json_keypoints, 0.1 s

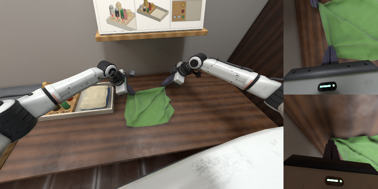R 576 -329 834, 45 28 -85, -78 59 -22, 2. L 570 -112 827, 19 -41 -89, -95 16 -27, 2. Base. Head -19 49. Camera 144 -25 1304, 63 -21 -75, -32 -95 0
{"right": {"points": [522.7, -362.2, 935.9, 584.9, -335.0, 836.3, 567.6, -322.1, 831.5]}, "left": {"points": [548.0, -62.3, 933.7, 559.9, -109.7, 823.6, 580.6, -113.3, 829.6]}, "base": [0.0, 0.0, 0.000], "head": [-0.329, 0.850]}

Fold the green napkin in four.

{"right": {"points": [525.7, -365.3, 935.9, 593.1, -342.0, 837.7, 565.6, -321.4, 830.1]}, "left": {"points": [551.7, -63.5, 933.7, 557.5, -110.0, 821.8, 590.6, -115.7, 831.3]}, "base": [0.1, 0.1, 0.000], "head": [-0.327, 0.850]}
